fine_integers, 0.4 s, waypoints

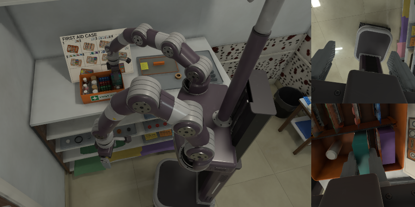R 527 -404 93, 0 2 -100, 33 -95 -2, 22. L 419 179 212, 0 0 -100, 0 -100 0, 94. Base. Camera 195 598 1168, 5 -60 -80, -99 -10 2
52744,-40438,9300,-30806,-5155,-76,2198,41944,17895,21190,-31399,1,32,9400,0,0,0

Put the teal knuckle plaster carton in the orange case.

52708,-40428,8306,-30938,-5037,58,1208,41892,17856,21219,-31406,1,17,9400,5,4,4
